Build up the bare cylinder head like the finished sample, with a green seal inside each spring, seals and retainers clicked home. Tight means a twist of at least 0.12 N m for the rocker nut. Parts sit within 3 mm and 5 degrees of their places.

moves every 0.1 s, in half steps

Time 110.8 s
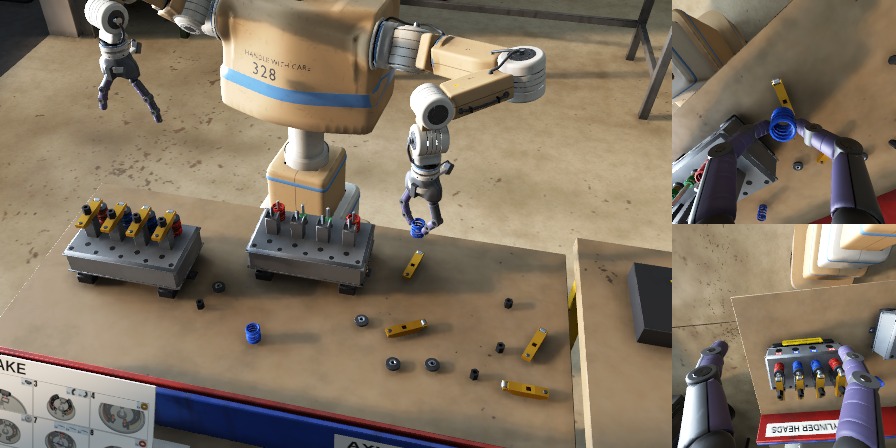C543 R381708577500600500594500466126t500426646i500574647e357635626 L545746525500600500569499427025t500520646i500478646e592662545

L407448522e422432466
L404452524502496501500
L405458522
L401462521501498502500
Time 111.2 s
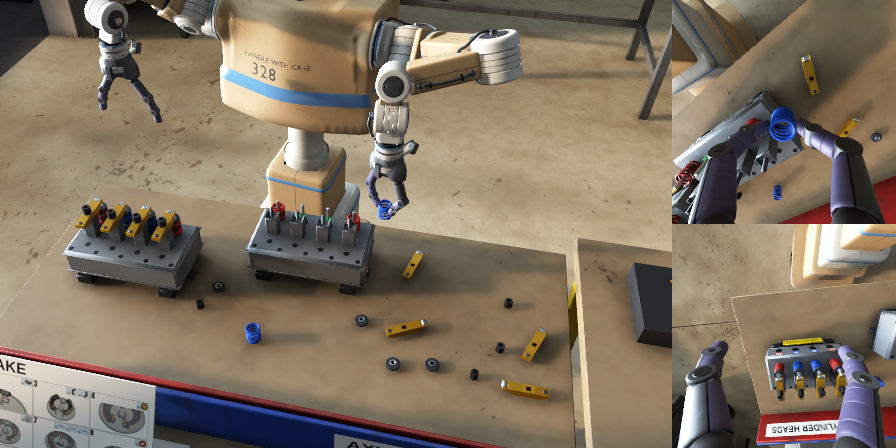C543 R381708577500600500594500466126t500426646i500574647e357635626 L526736529501600500571499429025t500520646i500478646e575649538

L401466523499496502500
L401472523e407468485
L399478522499496502500e401474490
L399484522e403484492
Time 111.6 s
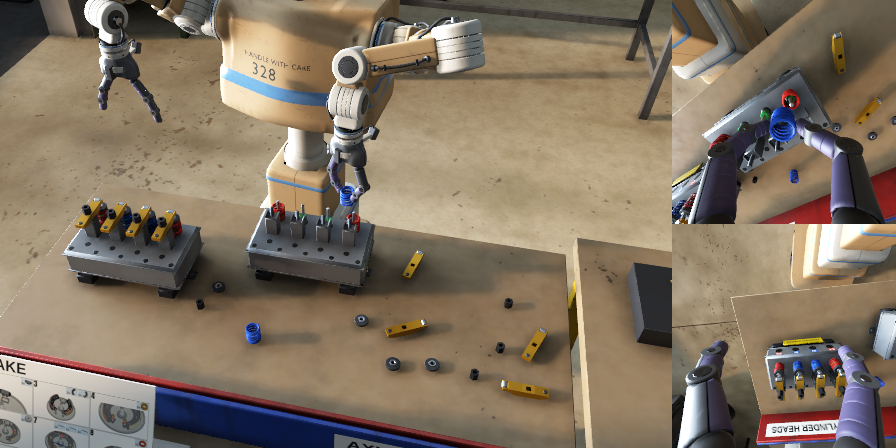C543 R381708577500600500594500466126t500426646i500574647e357635626 L505731533501600499572499431025t500520646i500478646e555642535

L402496523501498502500e404496495
L407506520501498502500
L427514517499496502500
L449518513
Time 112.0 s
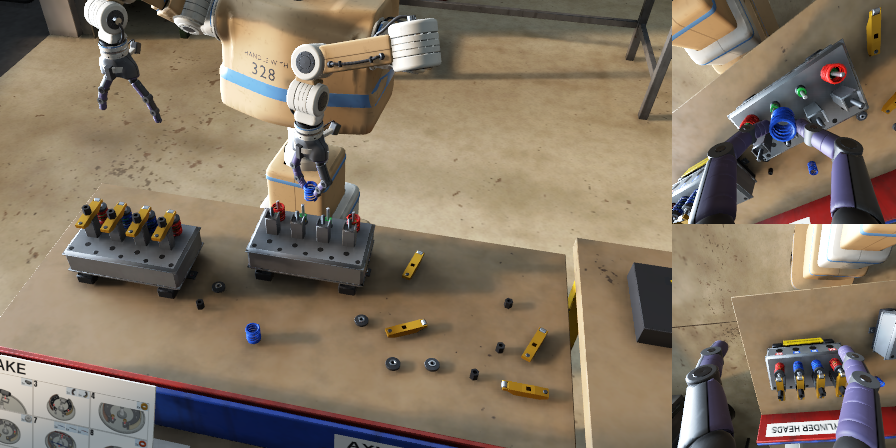C543 R380708577500600500594500466126t500426646i500574647e357635626 L487731537501600500573500432025t500520646i500478646e536642534

L475512508
L491504502
hold
hold
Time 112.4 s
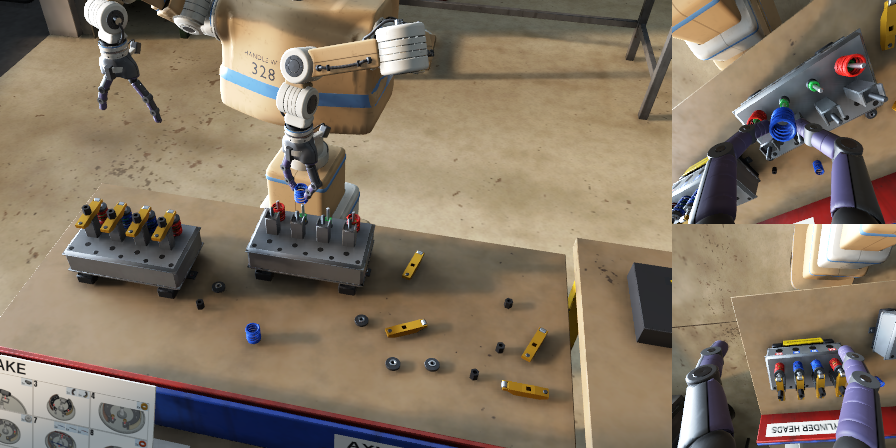C543 R380708578500600500594500466126t500426646i500574647e357635626 L481734538500600500574500433025t500520646i500478646e532644534

L503498503
hold
hold
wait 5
L506498502
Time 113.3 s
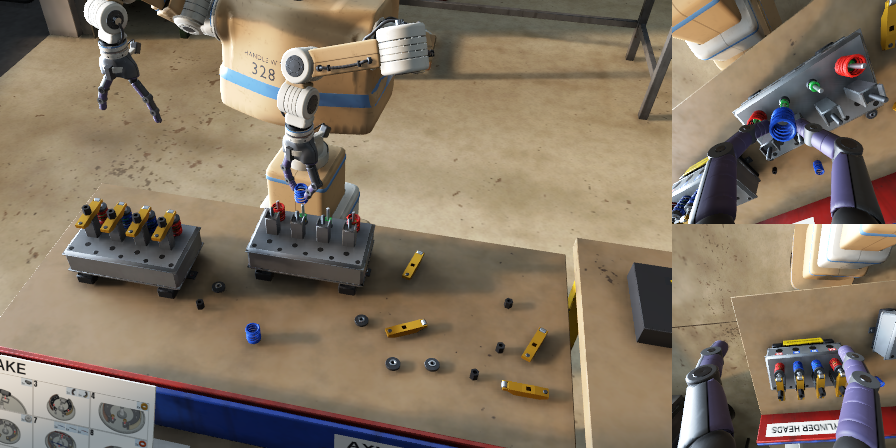C543 R380708578500600500594500466126t500426646i500574647e357635626 L481734538500600500574500433025t500520646i500478646e532644534

hold
hold
L504498501
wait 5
L502502501
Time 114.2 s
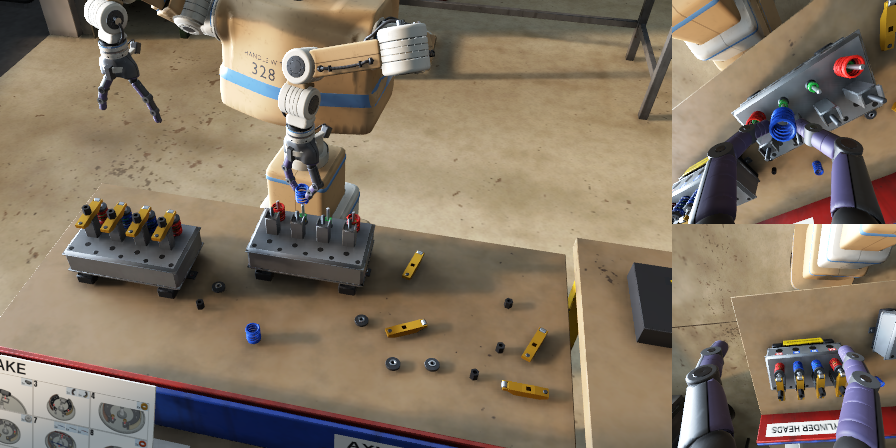C543 R380708578500600500594500466126t500426646i500574647e357635626 L482734538500600500574500433025t500520646i500478646e533644534

L504506501
L504510501
L503514503
L501524502500500500500
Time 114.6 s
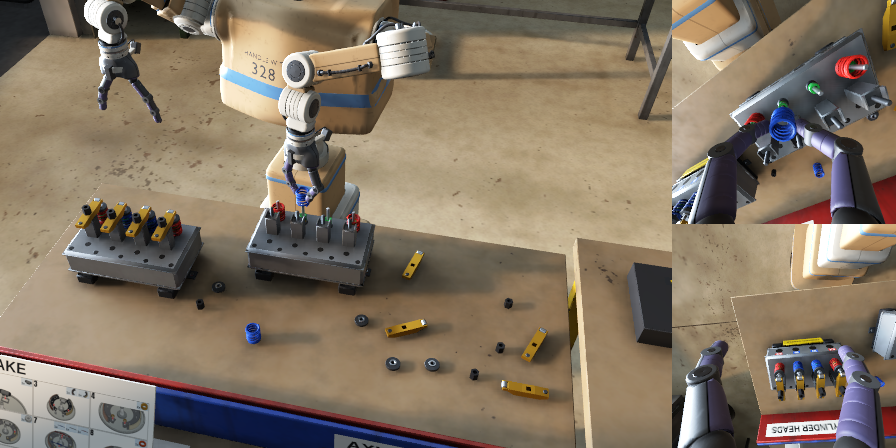C543 R380708577500600500594500466126t500426646i500574647e357635626 L482737538500600500574500433025t500520646i500478646e532646533

L502534501
L504538501
L504538501
L501538502
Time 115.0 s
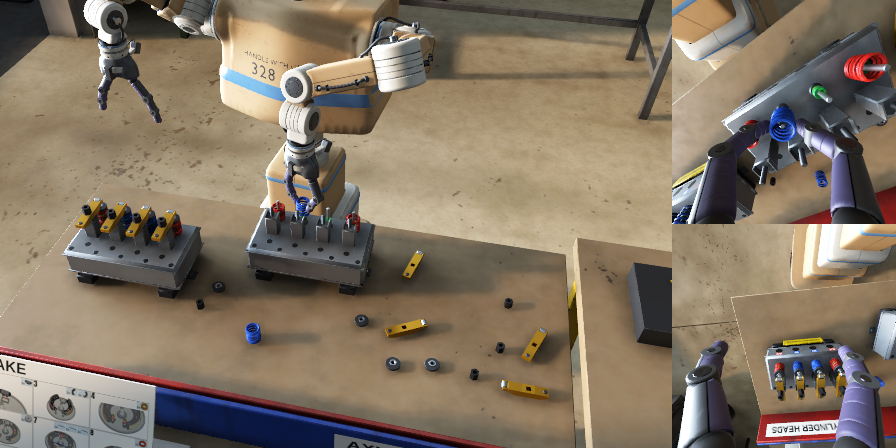C543 R380708577500600500594500466126t500426646i500574647e357635626 L482745538500600500574500433025t500520646i500478646e530651531

L501536502
L503526503
L504514501
hold
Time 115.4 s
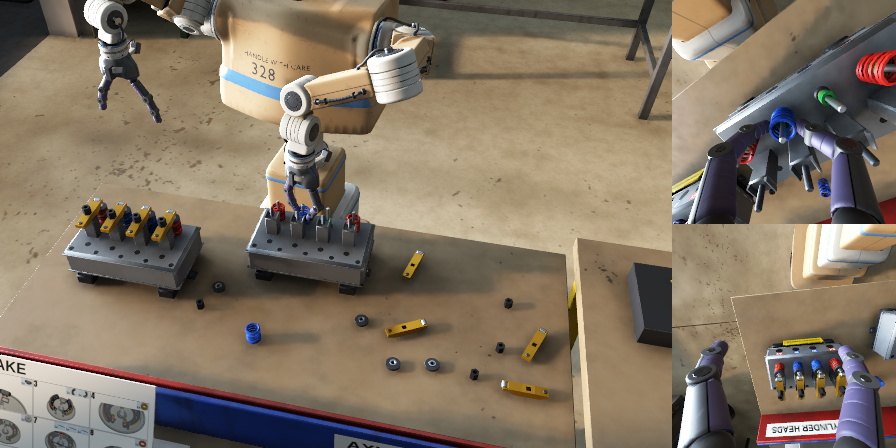C543 R380708577500600500594500466126t500426646i500574647e357635626 L482751538500600500574500433025t500520646i500478646e529655530

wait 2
Lt500493498i500512497
Lt500499500i500501500
Lt500502500i500498500
Lt500504500i500496500
Lt500509500i500492500
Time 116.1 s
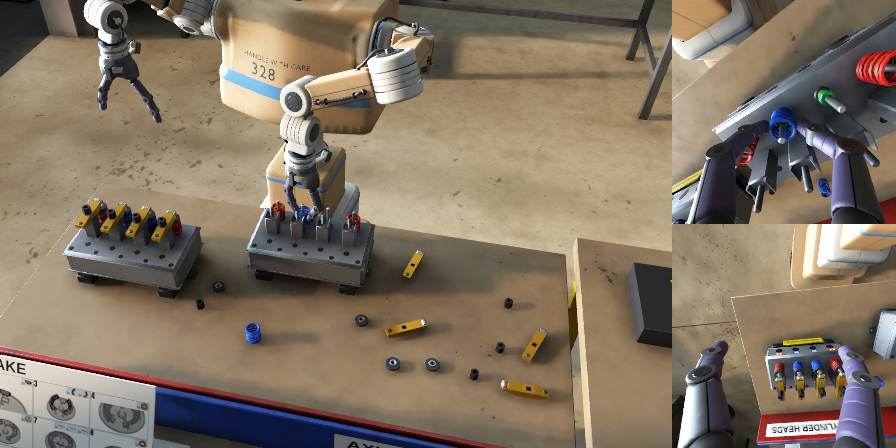C543 R380708578500600500594500466126t500426646i500574647e357635626 L482751538500600500574500433030t500523646i500476646e529655530

Lt500509500i500492500
L501498502t500506500i500496500
Lt500502500
L502490501
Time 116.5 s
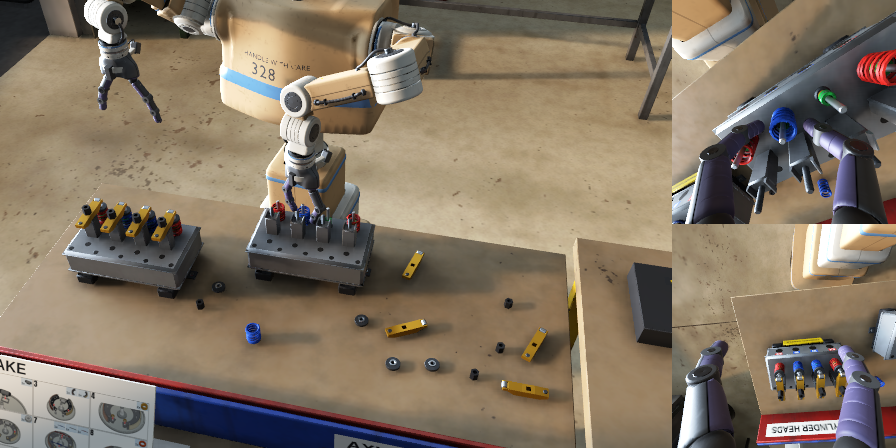C543 R380708578500600500594500466126t500426646i500574647e357635626 L482751538500600500574500433045t500531646i500469646e529656530

L502478501e500482506
L505456497
L508434492
L518424478
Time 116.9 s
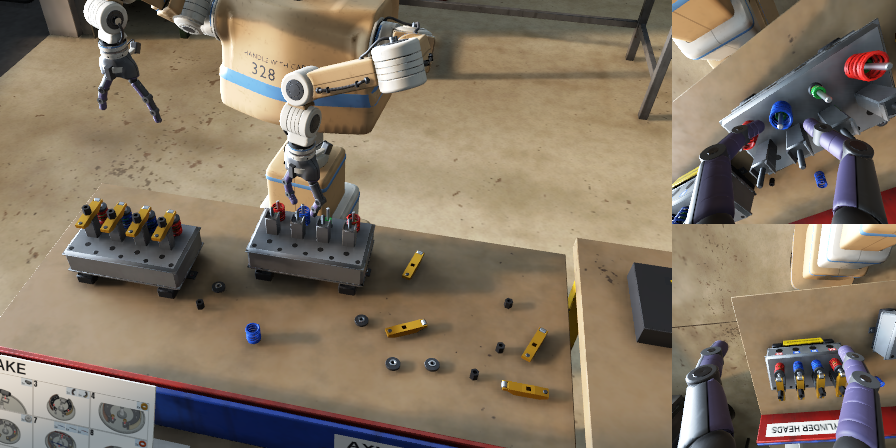C543 R380708578500600500594500466126t500426646i500574647e357635626 L482743537500600500574500433045t500531646i500469646e531649532

L530420458
L542436437
L550468422
L557500414e534504497
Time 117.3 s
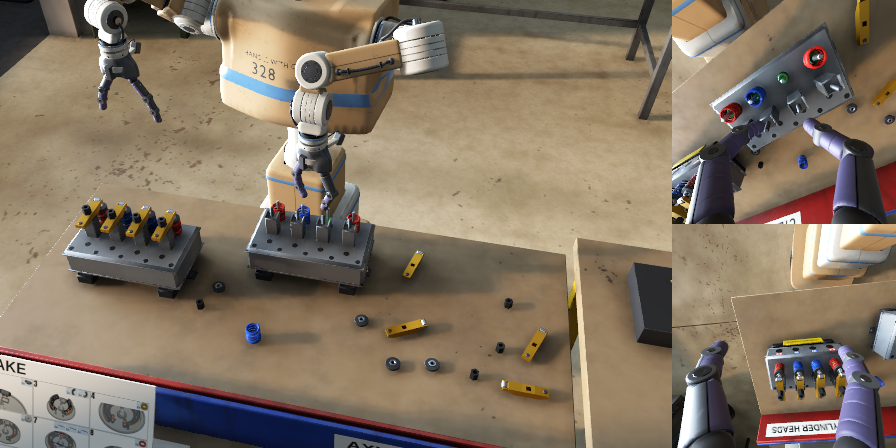C543 R380708578500600500594500466126t500426646i500574647e357635626 L490731524500600500574500433045t500531646i500469646e542643533

L557524414
L556536418
L553544421
L546544430
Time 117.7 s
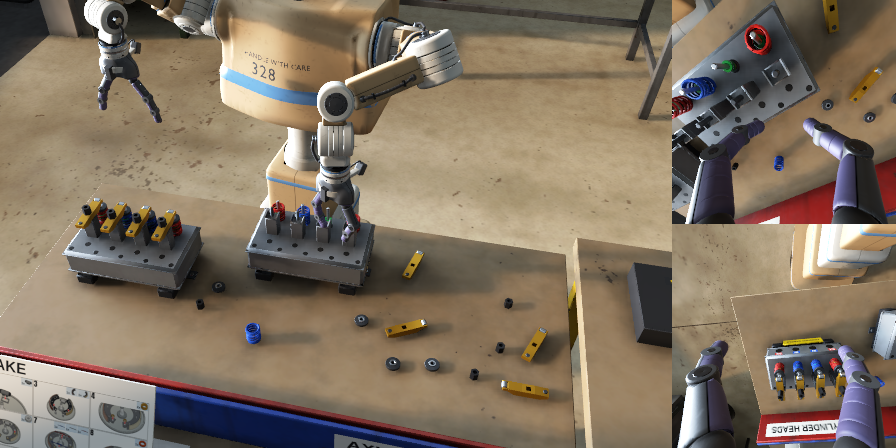C543 R381708577500600500594500466126t500426646i500574647e357635626 L501738506500600501574501433045t500531646i500469646e547648531

L535536447
L524524467
L512512485
hold
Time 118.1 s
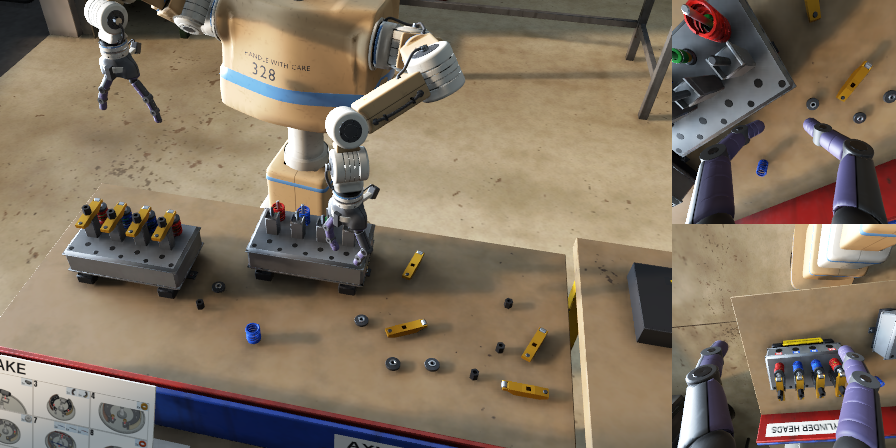C543 R381708577500600500594500466126t500426646i500574647e357635626 L507743498500600500574500433045t500531646i500469646e547653529

hold
hold
L501498502500500500500
B500500499
B501501492
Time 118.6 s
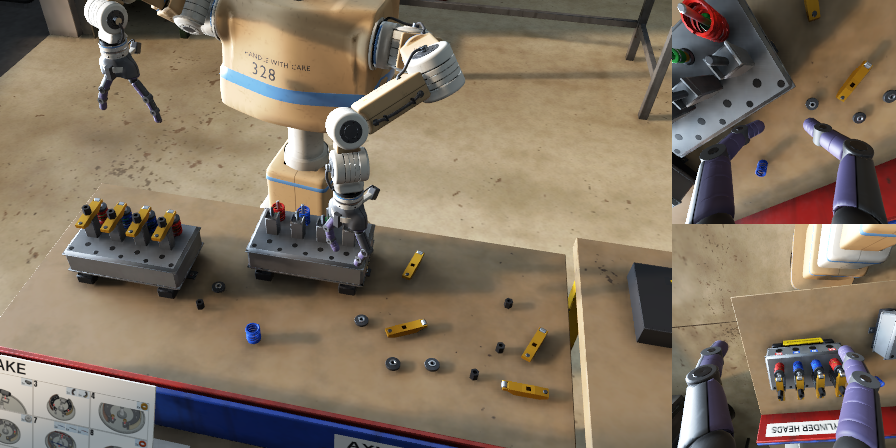C543 R381708578500600500594500466126t500426646i500574647e357635626 L507744498500600500574500433045t500531646i500469646e547653529

B503504478
B505506461
B507508448
B508509437
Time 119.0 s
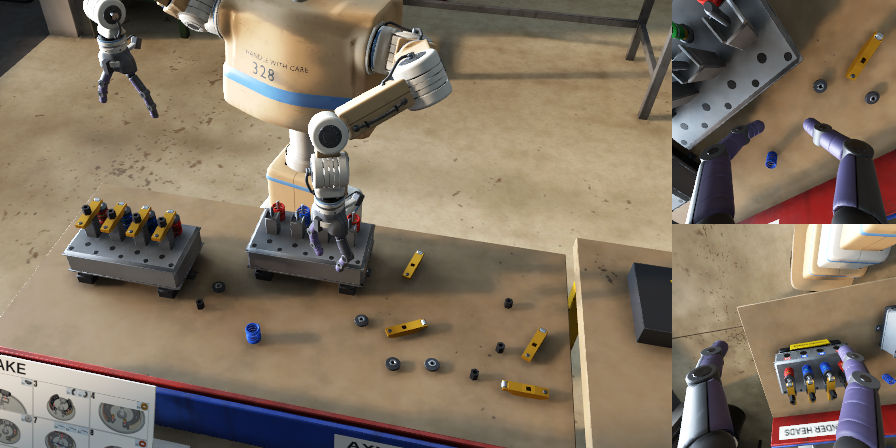C543 R378708585500600500590500457126t500426646i500574647e359635636 L495744493500600500567500426045t500531646i500469646e538653520

B509511430
L501496502 B510511428
B510511430
B509509435
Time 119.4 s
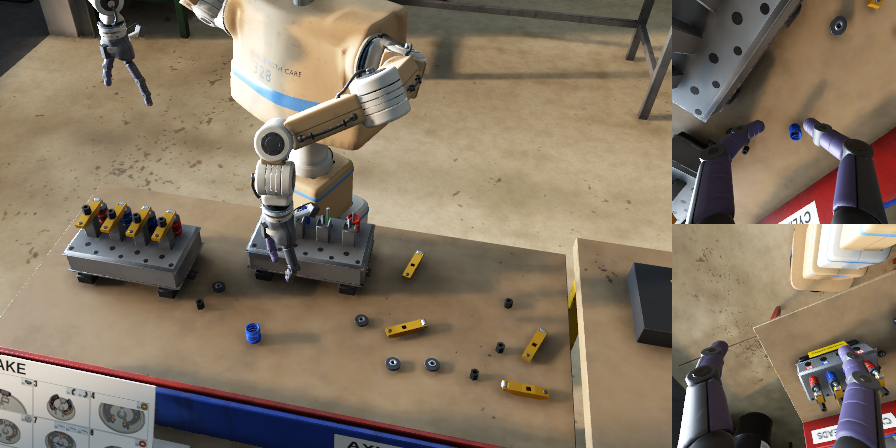C543 R374708601500600500579500439126t500426646i500574647e366635655 L470744487500600500550500414045t500531646i500469646e518653506

B507508445
B505506459
B503504476
B501502490
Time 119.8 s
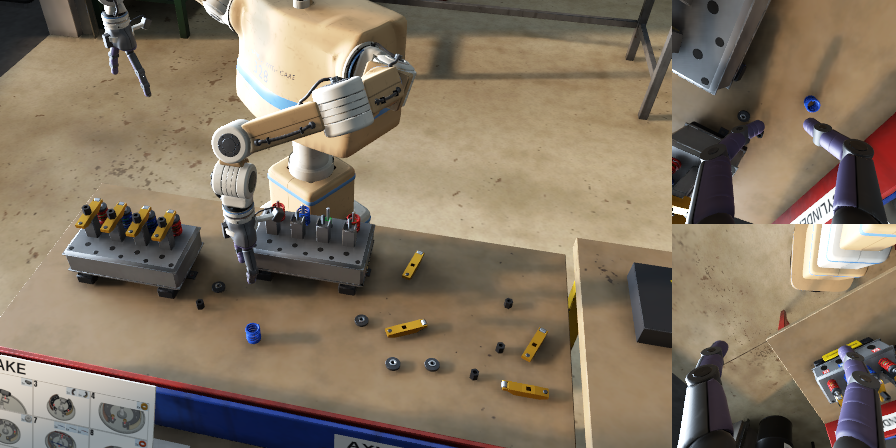C543 R373708612500600500571500430126t500426646i500574647e372635666 L454744487500600500539500408045t500531646i500469646e504653499

hold
hold
hold
L504506495
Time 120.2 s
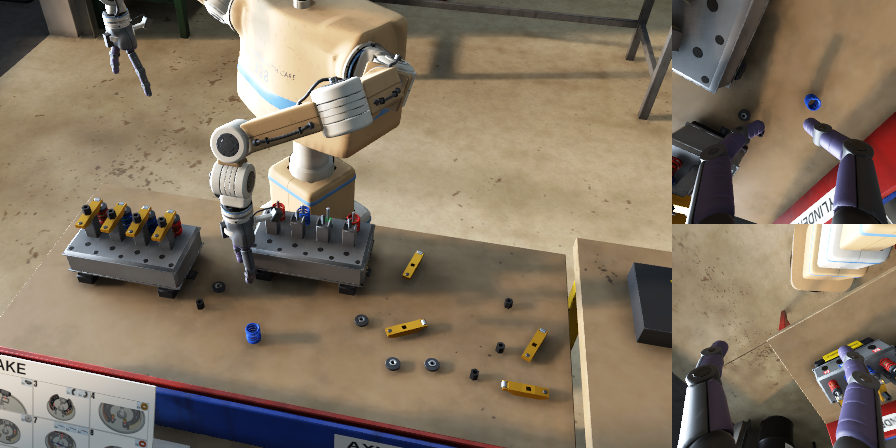C543 R373708612500600500571500429126t500426646i500574647e372635666 L454744487500600500539500408045t500531646i500469646e504653498

L506518485
L510534472e494534490
L513548460500498500500e493546488
L514558450e491558487
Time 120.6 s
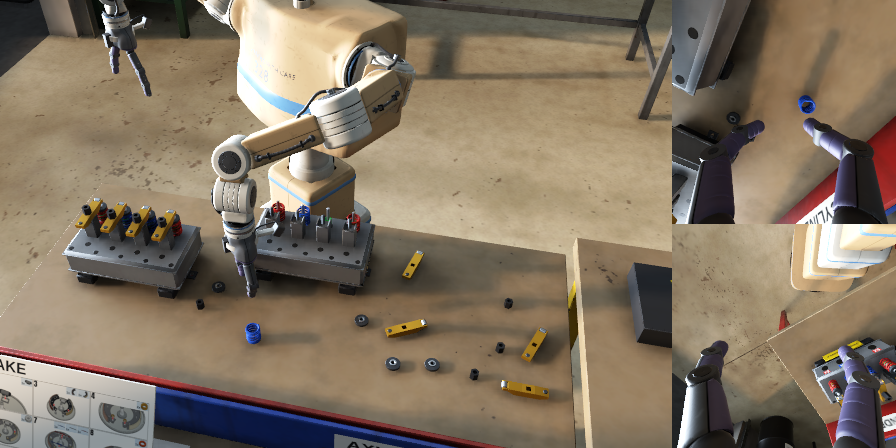C543 R373708612500600500571500429126t500426646i500574647e372635666 L455751481500600501539500408045t500531646i500469646e503659497

L514562448e488560491
L512554456e487552494
L508540469498498501500e488542499
L507522483e494530498
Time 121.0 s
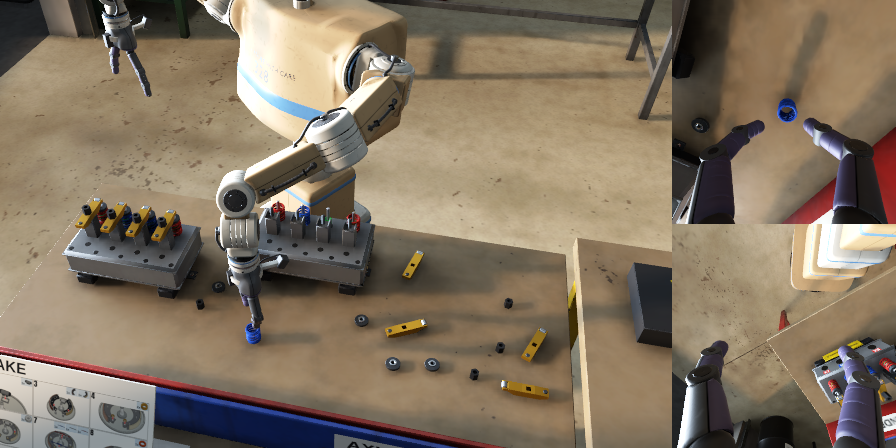C543 R373708612500600500571500429126t500426646i500574647e372635666 L457762471500600501540500408045t500531646i500469646e501669495

L505508495e496516501
Le495510503
L501498502500500500500
hold
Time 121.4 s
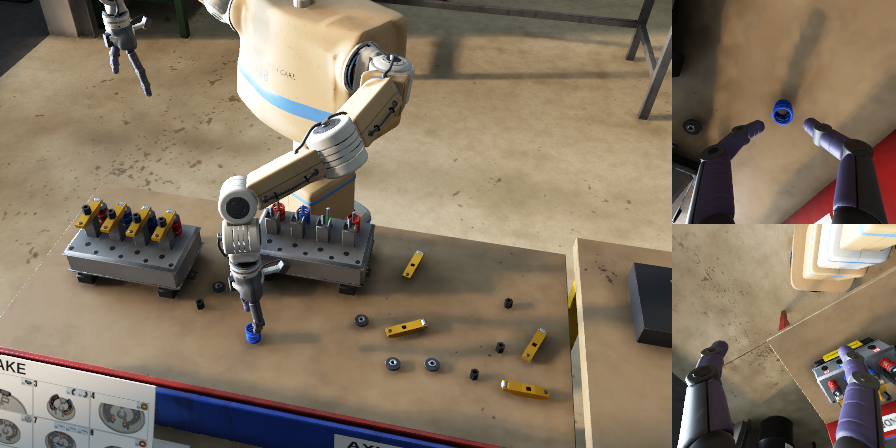C543 R373708612500600500571500429126t500426646i500574647e372635666 L458764471500600500541500409045t500531646i500469646e502671495

hold
L501496502
hold
L501496502
L499496504
hold
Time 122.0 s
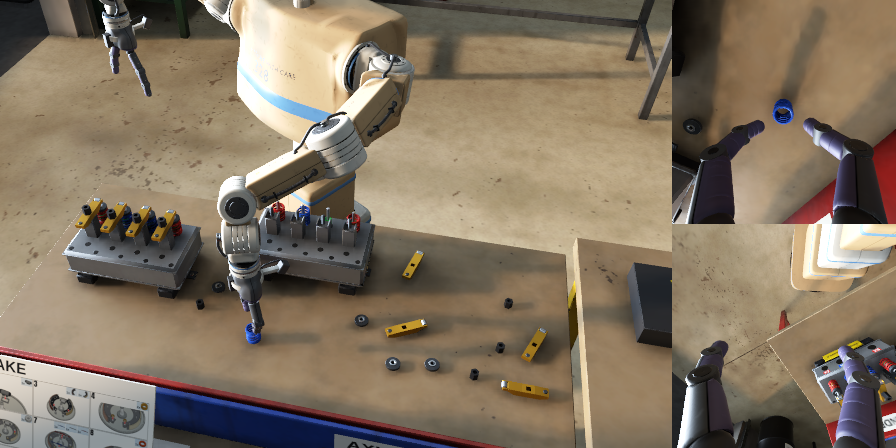C543 R373708612500600500571500429126t500426646i500574647e372635666 L457764471500600500540500409045t500531646i500469646e501671495

hold
hold
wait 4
L503510503
L503524503
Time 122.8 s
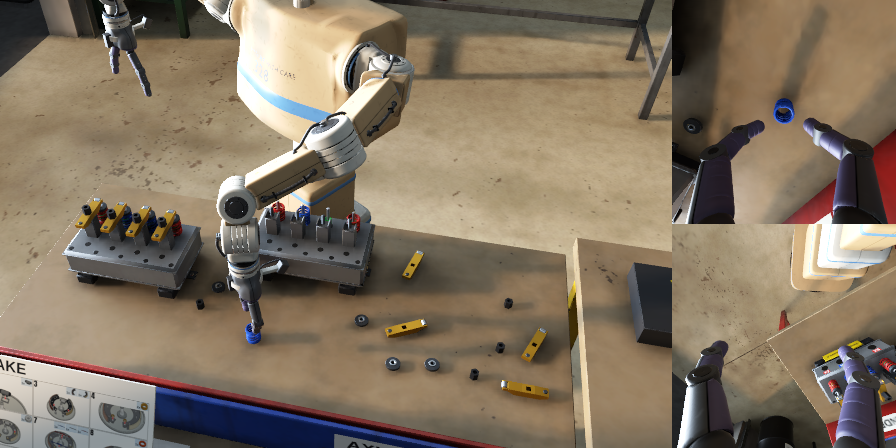C543 R373708612500600500571500429126t500426646i500574647e372635666 L457764471500600500541500409045t500531646i500469646e501672495

L503536503
L501538502
L501532502
L501522502
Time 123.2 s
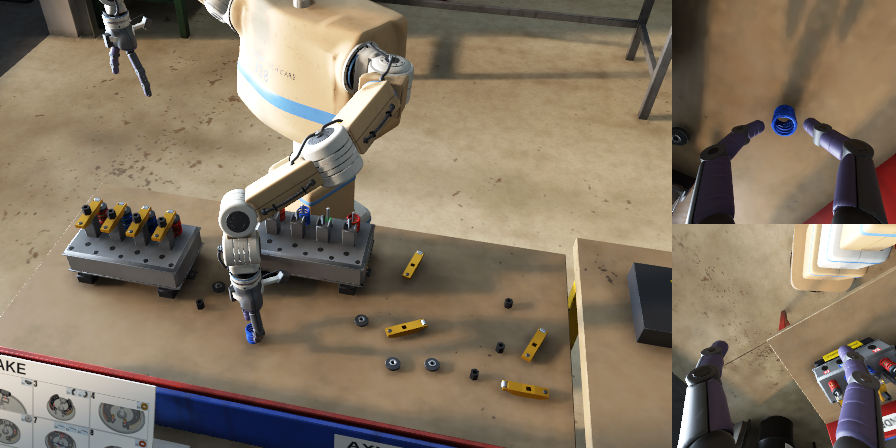C543 R373708612500600500571500429126t500426646i500574647e372635666 L457773471500600500540500409045t500531646i500469646e500677495

L502510501
L503504503
L503500503
hold
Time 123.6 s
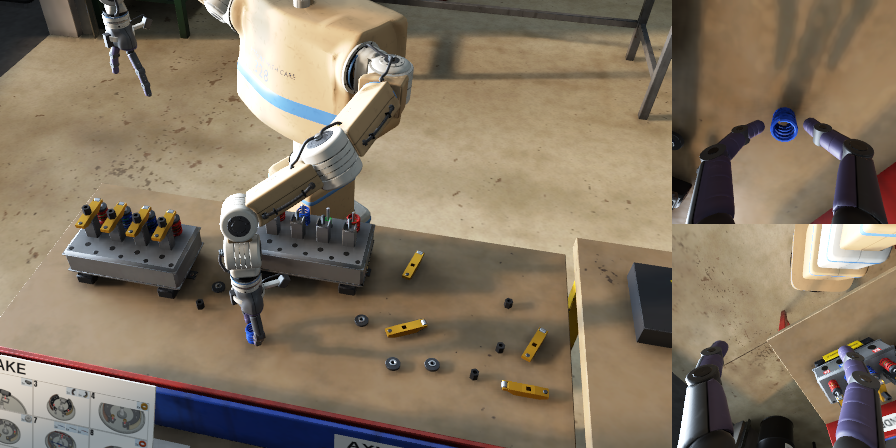C543 R373708612500600500571500429126t500426646i500574647e372635666 L457774471500600500540500409045t500531646i500469646e499678495

hold
Lt500495500i500505500
hold
Lt500495500i500505500
Lt500495500i500505500
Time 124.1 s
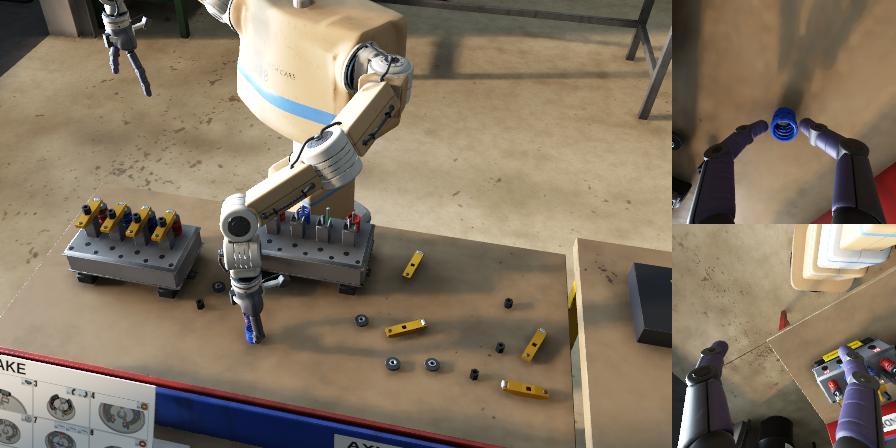C543 R373708612500600500571500429126t500426646i500574647e372635666 L457774471500600500540500409035t500526646i500474646e499678495

Lt500495500i500504500
Lt500495500i500504500
Lt500495500i500504500
Lt500497499i500504499
Lt500492497i500513496
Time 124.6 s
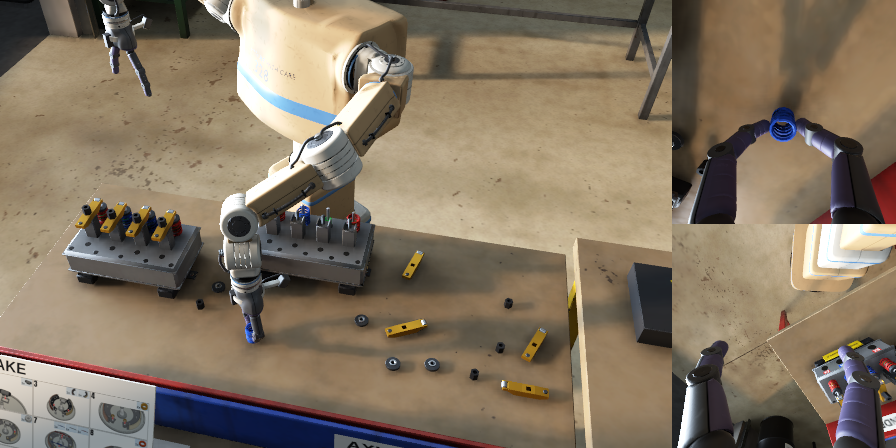C543 R373708612500600500571500429126t500426646i500574647e372635666 L457774471500600500540500409027t500521646i500477647e499678495

Lt500487495i500521492
L501496502t500486494i500523491
L503486505t500485494i500523491
L504472507
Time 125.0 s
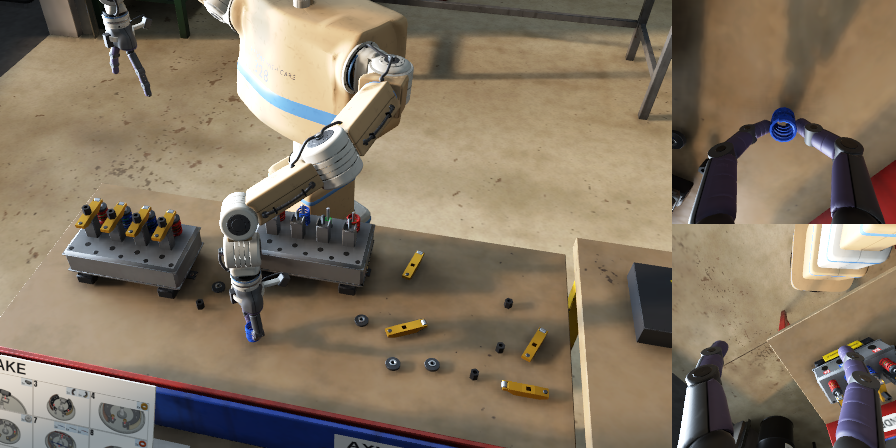C543 R373708612500600500571500429126t500426646i500574647e372635666 L457773471500600500540500409025t500520646i500478646e500678495

L505454518500498500500
L507438529500496500500
L512426541500492500500
L514420547500486500500
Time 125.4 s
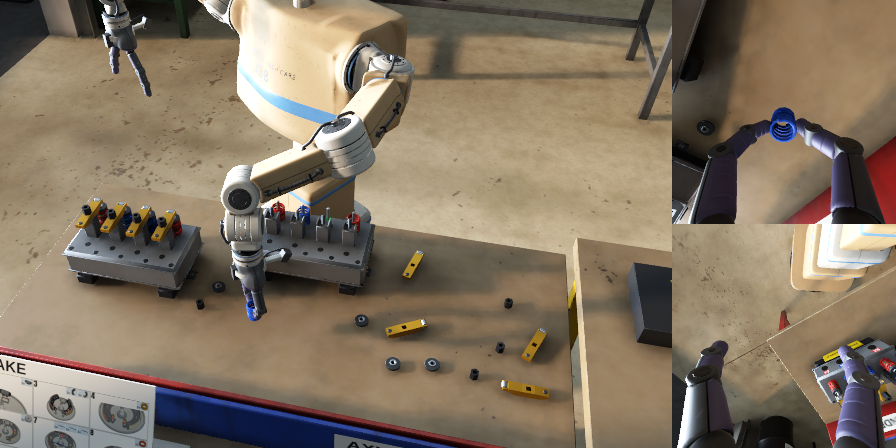C543 R373708612500600500571500429126t500426646i500574647e372635666 L458762476500600500543500410025t500520646i500478646e506670493

L513418551501484498500e522446502
L512418553501484498500e516438509
L512416555502484499500e517432513
L514416554502482499500e516432517
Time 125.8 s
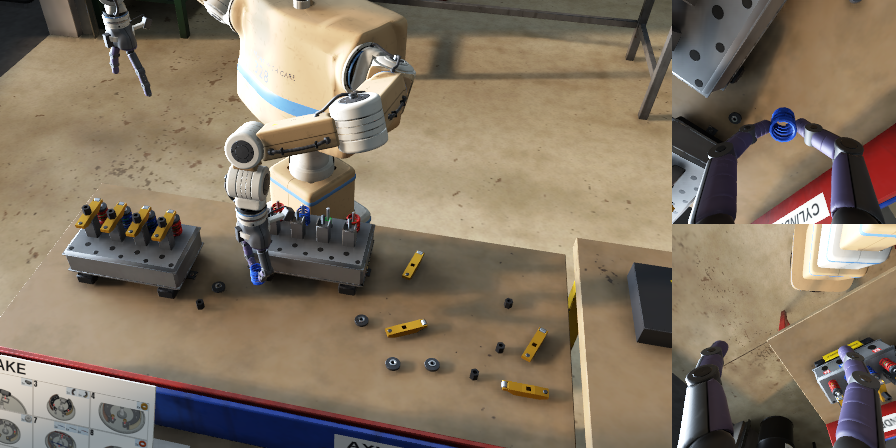C543 R373708612500600500571500429126t500426646i500574647e372635666 L461743488500600499555500416025t500520646i500478646e511658494

L513418551502482499500e513430522
L514422549502484499500e513440522
L510436540502488499500e509452521
L509452529501490498500e505462520
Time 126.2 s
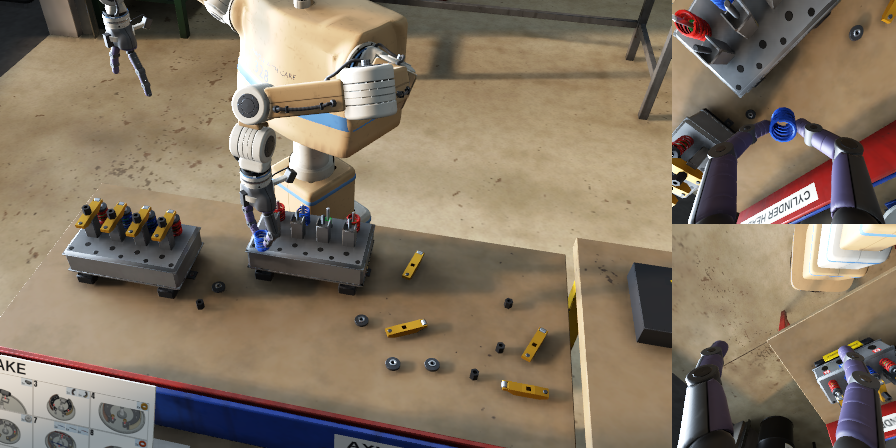C543 R373708612500600500571500429126t500426646i500574647e372635666 L463729497500600500563500422025t500520646i500478646e515645498

L505470518500494500500e500474515
L504486509
hold
hold
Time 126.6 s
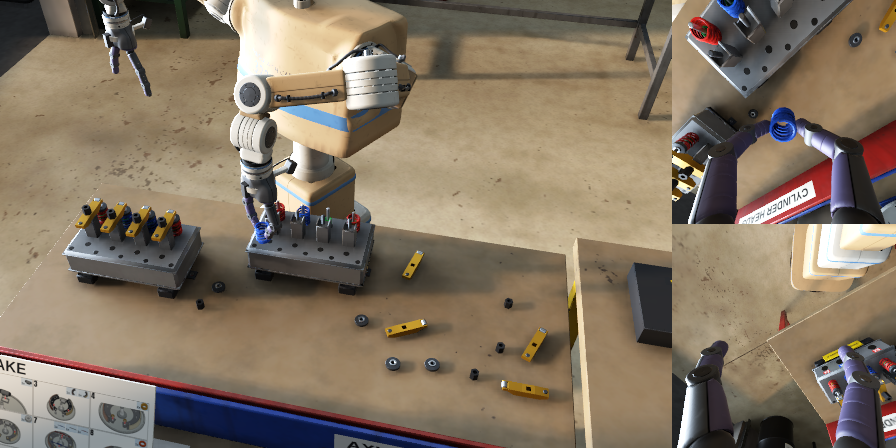C543 R373708612500600500571500429126t500426646i500574647e372635666 L463727499500600499564500424025t500520646i500478646e516641500

hold
L501496502
B499501500
B492504500
B478511501
